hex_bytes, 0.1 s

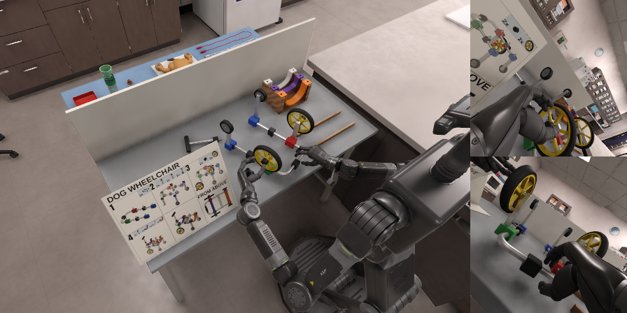R 346 1129 825, -51 77 39, -61 -64 46, 36, tips 15 21 124, 23 72 125, 6 73 125, -10 40 66, -21 39 59. L 123 977 684, 63 0 77, 77 -9 -63, 37, tips 15 -21 124, 24 -73 126, 6 -72 126, -10 -40 66, -21 -39 59. Base. Camera 1179, 3 81 59, 100 -3 0

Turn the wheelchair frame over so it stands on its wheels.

8007FB8438008008009F78008008008008008008008008008008008008008008008008008008008008009D9800800800800800800800800800800800800800800800800800800
